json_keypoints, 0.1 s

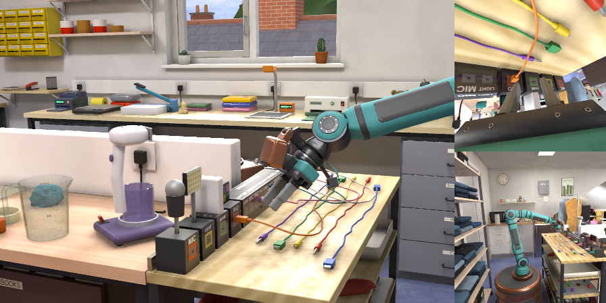R 495 375 90, 34 62 -71, -88 48 0, 41. Base. Camera -344 1385 471, 68 -70 -19, -72 -69 -3
{"arm": {"points": [454.3, 300.4, 174.5, 521.8, 360.0, 89.6, 468.5, 389.1, 89.4]}, "base": [0.0, 0.0, 0.000]}

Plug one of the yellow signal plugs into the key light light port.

{"arm": {"points": [457.1, 287.5, 172.9, 508.7, 361.1, 87.9, 450.2, 377.0, 87.7]}, "base": [0.0, -0.1, 0.000]}
